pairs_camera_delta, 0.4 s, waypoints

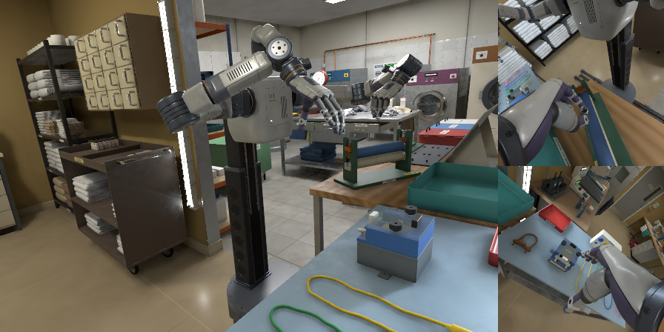R 187 -101 788, 8 96 25, 74 11 -66, 96, tips 15 -12 123, 21 106 124, 4 106 125, -13 107 122, -28 104 102. L 547 -221 1276, -1 89 45, 92 -17 36, 6, tips 15 -31 124, 15 -60 126, 7 -44 65, -10 -42 58, -21 -41 52. Base. Camera 444, -8 -96 -26

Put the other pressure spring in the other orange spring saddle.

R: position x=+0 y=+0 z=+0 thumb thumb_x=+0 thumb_y=+0 thumb_z=+0 | L: position x=-100 y=+38 z=-43 rotation rx=+17.3 ry=+17.3 rz=+8.4 grip=-6 thumb thumb_x=+0 thumb_y=-7 thumb_z=-2 index index_x=+1 index_y=+8 index_z=-2 middle middle_x=+0 middle_y=+0 middle_z=+1 ring ring_x=+0 ring_y=+0 ring_z=+0 little little_x=+1 little_y=+0 little_z=+1 | base forward=+0 left=+0 turn_left=+0.0
